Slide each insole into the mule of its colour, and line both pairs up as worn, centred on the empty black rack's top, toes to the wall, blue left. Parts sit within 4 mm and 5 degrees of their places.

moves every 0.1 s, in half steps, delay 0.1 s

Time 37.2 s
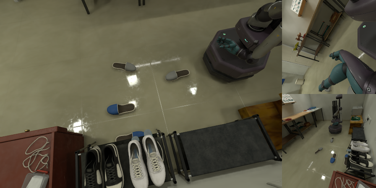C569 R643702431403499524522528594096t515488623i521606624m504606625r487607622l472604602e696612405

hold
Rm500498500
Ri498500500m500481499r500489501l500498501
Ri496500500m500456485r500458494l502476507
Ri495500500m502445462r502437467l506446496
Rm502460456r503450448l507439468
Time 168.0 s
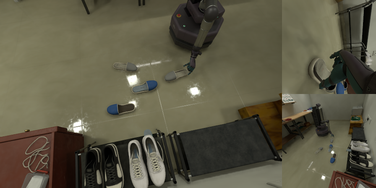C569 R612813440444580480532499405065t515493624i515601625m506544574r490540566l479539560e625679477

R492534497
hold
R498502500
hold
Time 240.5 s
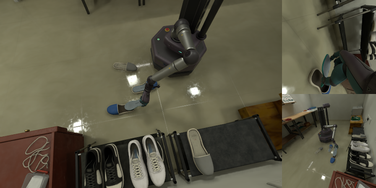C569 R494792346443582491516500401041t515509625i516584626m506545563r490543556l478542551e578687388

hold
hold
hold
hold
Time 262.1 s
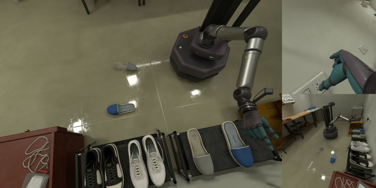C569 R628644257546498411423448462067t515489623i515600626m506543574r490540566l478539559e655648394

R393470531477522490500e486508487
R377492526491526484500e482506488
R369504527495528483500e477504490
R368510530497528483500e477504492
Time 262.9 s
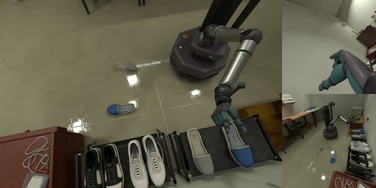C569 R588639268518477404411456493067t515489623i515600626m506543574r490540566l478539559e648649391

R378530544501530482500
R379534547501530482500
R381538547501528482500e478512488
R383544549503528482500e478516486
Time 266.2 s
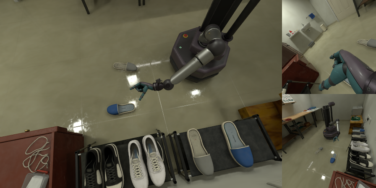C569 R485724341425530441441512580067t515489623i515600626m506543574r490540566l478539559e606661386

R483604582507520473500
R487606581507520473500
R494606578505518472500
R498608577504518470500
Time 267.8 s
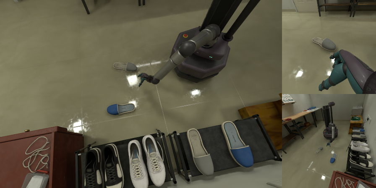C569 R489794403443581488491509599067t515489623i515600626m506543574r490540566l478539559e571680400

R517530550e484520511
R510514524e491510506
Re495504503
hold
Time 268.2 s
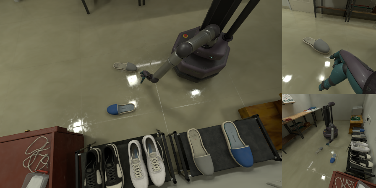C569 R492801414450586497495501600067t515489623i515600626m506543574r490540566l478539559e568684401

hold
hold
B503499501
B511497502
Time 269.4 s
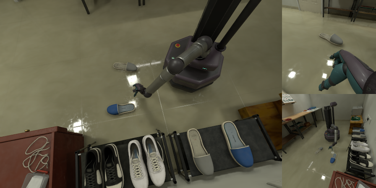C569 R474801375450587494489500599067t515489623i515600626m506543574r490540566l478539559e552684370

B559487513
B552489512
B544491510
B533493508
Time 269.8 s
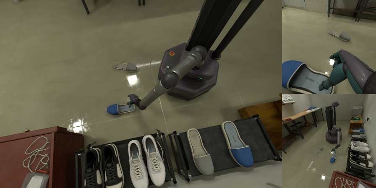C569 R463801349450587492485500599067t515489623i515600626m506543574r490540566l478539559e541684346

B521495505
B509498502
hold
hold
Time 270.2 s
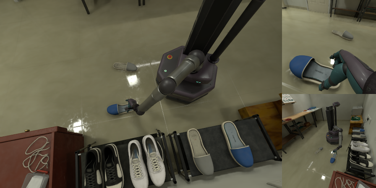C569 R460801340451587492484500599067t515489623i515600626m506543574r490540566l478539559e536684336

hold
hold
hold
hold
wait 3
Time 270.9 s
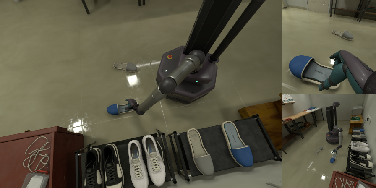C569 R460801341451587492484500599067t515489623i515600626m506543574r490540566l478539559e537684336

hold
hold
R502498498
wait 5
R502500500
R504500501
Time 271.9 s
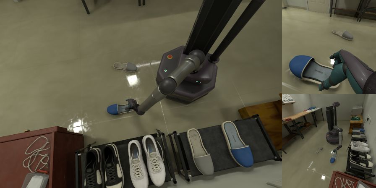C569 R460801340451587492484500599067t515489623i515600626m506543574r490540566l478539559e537684336

hold
hold
hold
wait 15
R483538495502500500500
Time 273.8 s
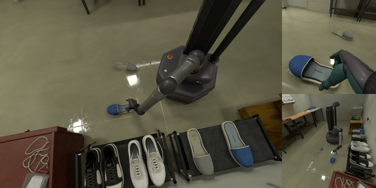C569 R461801341451587492484500599067t515489623i515600626m506543574r490540566l478539559e537684336

R465574491
R459598492
R465592493
R478574496
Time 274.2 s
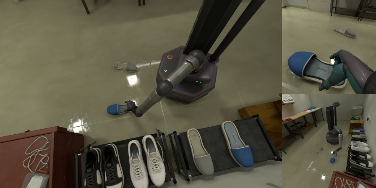C569 R455813339451587493484499599067t515489623i515600626m506543574r490540566l478539559e533695337

R488556498
R494530501
Ri500505499
hold
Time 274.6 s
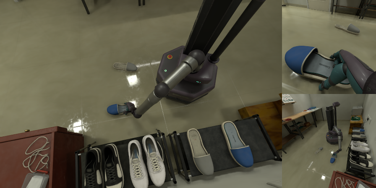C569 R453822339450587493484499599068t515489623i515601625m506543574r490540566l478539559e531708339

R500500500t500509501i500501500
Rt500516501
hold
Rt500500501i500499500
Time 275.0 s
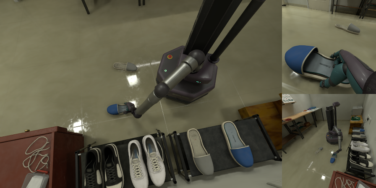C569 R453823339450587492484500599060t515499624i515603625m506543574r490540566l478539559e531708339

R500498500t501504501i500491502m500500499r500500499l501500499
Rt501512502i500484504m500500497r500500497l501500497
R500496498t501519501i500484503
R500486498500500502500t500520501i500487502m500500497r500500497l501500497
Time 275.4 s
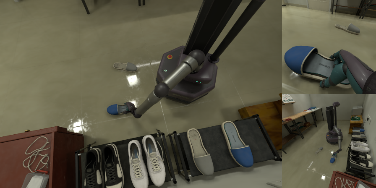C569 R453823339450587493484499599058t515497625i515598626m506543572r490540564l479539557e531708339

R502468498499500504500t500520501i500487502m500500497r500500497l500500498e513472486
R504440501498500510500t501518501m500500497l500500498
R510414502498500512500m500500497r500500497l500500498
R514390503498500510500
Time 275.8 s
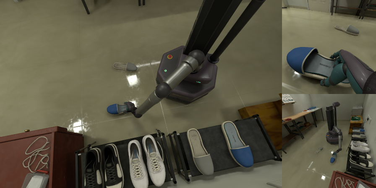C569 R453817339448585492484499599054t515501625i514598626m506544568r490540561l479539555e532704337

R524380504i501486502m500500497r500501497l500501498
R550394505e546390484
R576414508m500500497l500501498
R600430508m500501498r499501498
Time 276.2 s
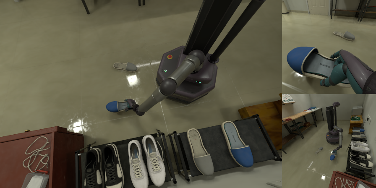C569 R459798340445583491484500599056t515500625i514598626m506544565r490541558l479540552e538686335

R612434509500500502500
R619432508500496502500
R621432508500492502500t500517501m500501499r500502499l500501499
R619432506500484500500e599416494
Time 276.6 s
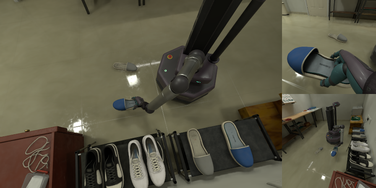C569 R478787341445583490483500598057t515499625i514599625m506545563r490541556l478541551e551670331

R619432504500480500500e606420499
R620432502500476500500
R620432502500476500500
R620432502500474500500
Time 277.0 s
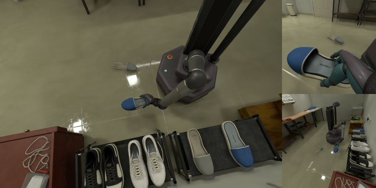C569 R499775341447583484471500596058t514499625i514599625m506545562r490543556l478542550e568655331

R618432500502474500500
R618434498500474500500
R617434493500474500500
R618434491500474500500e578430575
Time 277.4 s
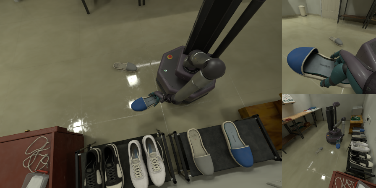C569 R519763340450583476456500590058t514499625i514599625m506545562r490543556l478542550e585641338

R612438490500474500500t502518501i501485503e567438580
R578456494500482500500e544458559
R539478497e518480532
Re504496509
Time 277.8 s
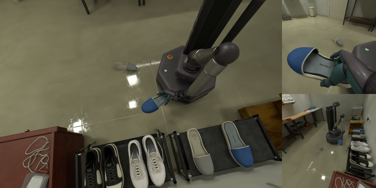C569 R537754339454583469444500583059t514499625i514600625m506545562r490543556l478542550e596630351

hold
R500498500
R506494499500498502500
R540476495500490502500
R579456488500482502500
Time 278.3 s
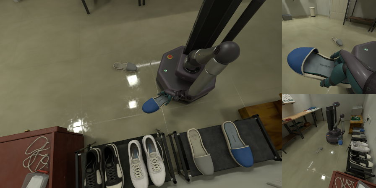C569 R537754339454583469444500583059t514499625i514600625m506545562r490543556l478542550e597629352

R606442485498476500500
R617440481498474500500
R618440479500472500500
R619440475500472500500
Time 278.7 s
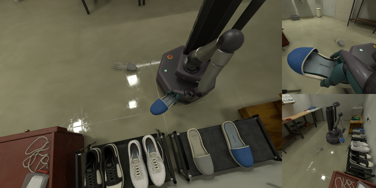C569 R553746336458583463434500575059t514499625i514600625m506545562r490543556l478542550e601623366

R619440473500472500500
R618442469500472500500
R618442467500472500500
R619444463500470500500
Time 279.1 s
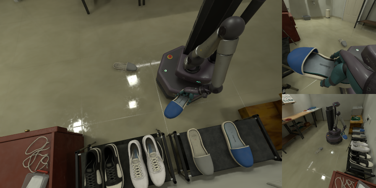C569 R574736331464583457423499564059t514499625i514600625m506545562r490543556l478542550e602619379

R619446461500470500500
R618448459498470500500
R616450454498472500500
R615452452498472500500
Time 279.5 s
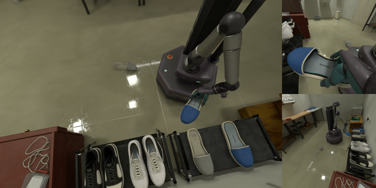C569 R595726324472583452413499549059t514499625i514600625m506545562r490543556l478542550e603618383

R615454448500470500500
R614456446500470500500
R613458442498470500500t503518501
R613462440498470500500
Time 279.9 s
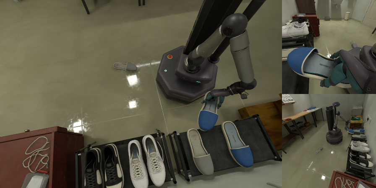C569 R615718315481583448406499533059t514499625i514600625m506545562r490543556l478542550e606619381

R612464435498470500500e538514470
R610466433498470500500
R609468429498470500500
R607472426498472500500
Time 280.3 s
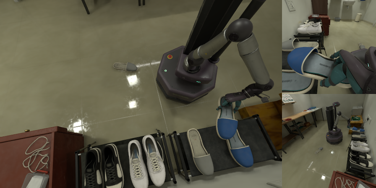C569 R635712304490583446401499516059t515499625i514600625m506545562r490543556l478542550e612621375

R606474422498472500500
R604478420498470500500
R603480417498470500500
R599482417498472498500
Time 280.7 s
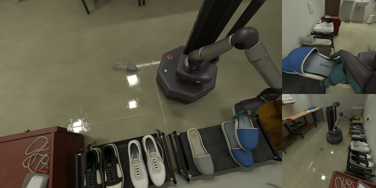C569 R654708290500583445400499500059t515499625i514600625m506545562r490543556l478542550e619626367

R588486423498474498500
R571490434498478498500
R545494457498486500500e526522482
R520496479
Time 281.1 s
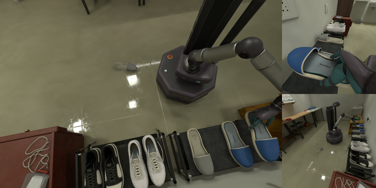C569 R670706277509584446401500484059t515499625i514600625m506545562r490543556l478542550e626632359

hold
hold
Rt501517501
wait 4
R502532498496498497500
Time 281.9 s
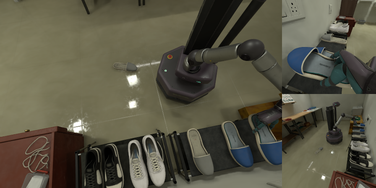C569 R673706274510583446402500481059t515499625i514600625m506545562r490543556l478542550e628634358

R503566494492496497500
R503594494
R503594494
R500584498
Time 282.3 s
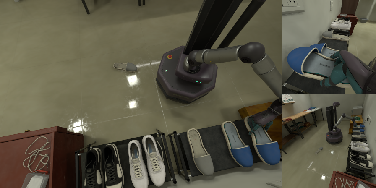C569 R673717273512582444402500480059t515499625i514600625m506545562r490543556l478542550e630636356

R500568500
R498548502
R500532502t501513501i501488503
R500516502t500504500i500496501
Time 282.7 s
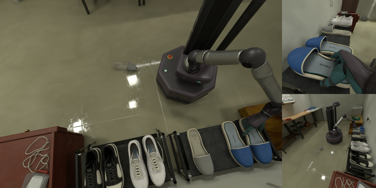C569 R673729273512582444402500480059t515499625i514600625m506545562r490543556l478542550e633640352

Rt500499500i500501500
R500500502t500497500i500503499
hold
hold
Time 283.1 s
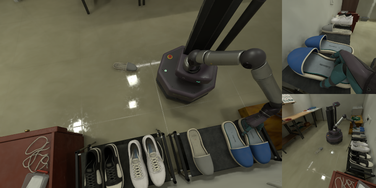C569 R673731273512582443402500480063t514496625i514603625m506545562r490543556l478542550e634641352

Ri500499500
hold
hold
hold
hold
hold
hold
hold
hold
hold
hold
hold
hold
hold
hold
hold
R500498500
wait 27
R500496500
R500478500
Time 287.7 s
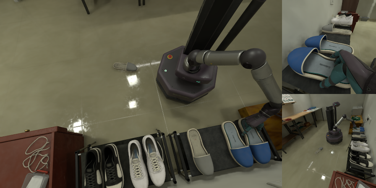C569 R673731273512582443402500480063t515495625i514602624m506545562r490543556l478542550e634641352

R498456502
R496424511t500497499m500499503r500498502l500499502
R494402523t500496499i500501500m500498507r500499504l501498506e472458542
R493386537t500496499m500498507r500497505l500499504
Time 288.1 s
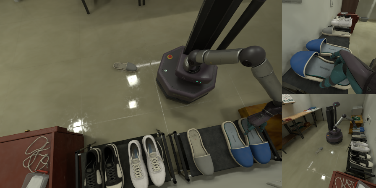C569 R673723274512582443402501480064t515494624i514602624m506545564r490542557l478541552e632639353

R492390543i501501500m500499507r500499506l501498503
R492422533t501498500m500500505r500500504l501499504
R494460519r500500504l501499504
Rm500501502
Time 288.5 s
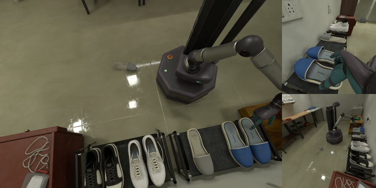C569 R672706280512581443402501480068t515490624i515604624m506543573r490541563l479539557e626631362

Rr500500502
Rr500500501
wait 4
B498499500
B493494500
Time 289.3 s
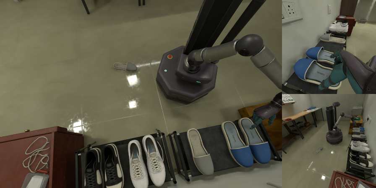C569 R672705280512582443402500480069t515490624i515604624m506544574r490540566l479539559e625630363

B486488500
B479481499
B473475499
B467469499
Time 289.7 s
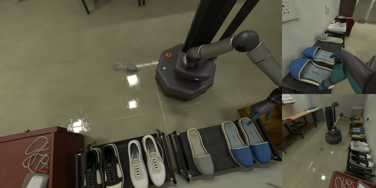C569 R668706288512582443402500480069t515490624i515604624m506544574r490540566l479539559e623630369

B462465499
B457461498
B454458498
B451455498
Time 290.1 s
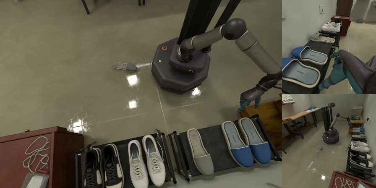C569 R658706308512582443402500480069t515490624i515604624m506544574r490540566l479539559e614630388

R500498500 B449453498
B447452498
B448452499
B449453499
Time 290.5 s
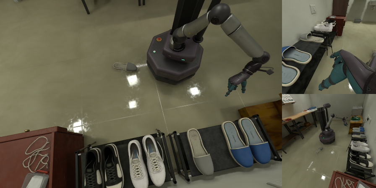C569 R646705335512582443402501481069t515490624i515604624m506544574r490540566l479539559e602630415

B451455498
B454458498
B458462498
B463466499
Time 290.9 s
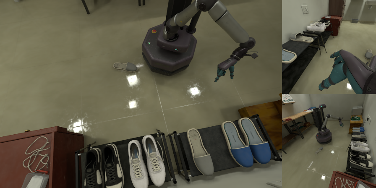C569 R634705360511581443402500481069t515490624i515604624m506544574r490540566l479539559e590630441

B468471499
B474476499
B481482499
B488489500
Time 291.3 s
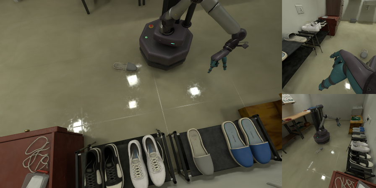C569 R626705376511581443402500482069t515490624i515604624m506544574r490540566l479539559e582630458

B495495500
B496493500
B492482499
B484468499
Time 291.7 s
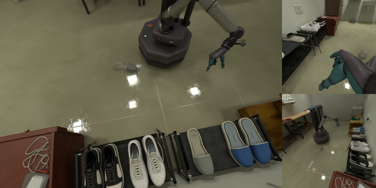C569 R624706379511582443402500482069t515490624i515604624m506544574r490540566l479539559e580630462

B478456499
B475449499
B474446499
B475448499
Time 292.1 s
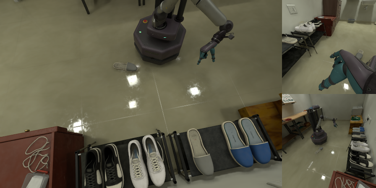C569 R609705394511582443402501482069t515490624i515604624m506544574r490540566l479539559e567630476

B477453499
B481462499
B487474499
B494488499
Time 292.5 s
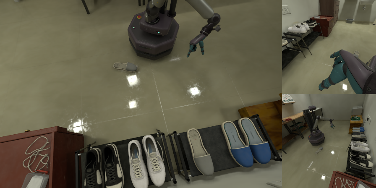C569 R594705409511581443402501482069t515490624i515604624m506544574r490540566l479539559e551630492

B499495500
B500491500
B498480500
B496469499
